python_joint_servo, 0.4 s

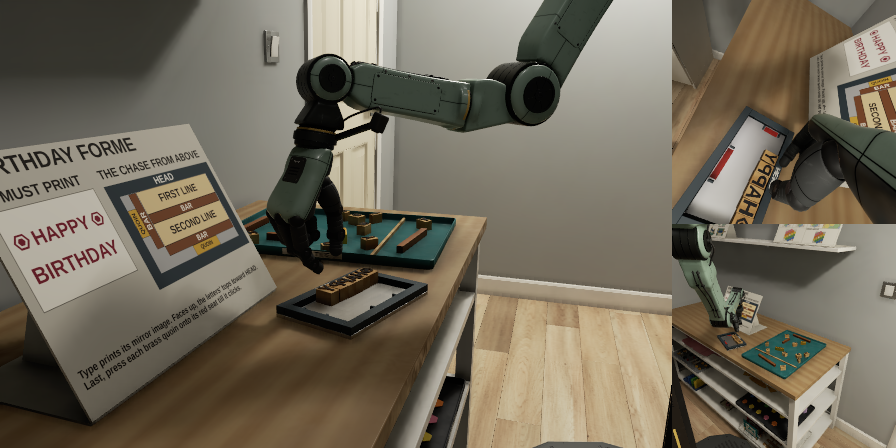R joints -50 26 75 6 -89 -26, 422 446 74, -10 -39 -91, 22 89 -40, 12, tips 19 34 148, 21 78 150, 8 52 85, -13 48 77. Torso joints 725. Base. Camera -54 1205 349, 50 -83 -24, -86 -51 0
arm.servo_j([-0.868, 0.446, 1.307, 0.103, -1.547, -0.453])
arm.gripper.move(0.012)
arm.move_thumb(0.019, 0.034, 0.148)
arm.move_index(0.021, 0.078, 0.150)
arm.move_middle(0.008, 0.052, 0.085)
arm.move_ring(-0.013, 0.048, 0.077)
torso.move(0.725)
base.move(0.000, 0.000, 0.000)

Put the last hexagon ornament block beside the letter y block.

arm.servo_j([-0.705, 0.284, 1.554, 0.102, -1.543, -0.319])
arm.move_thumb(0.019, 0.033, 0.148)
arm.move_index(0.020, 0.078, 0.150)
arm.move_middle(0.008, 0.053, 0.089)
arm.move_ring(-0.013, 0.048, 0.080)
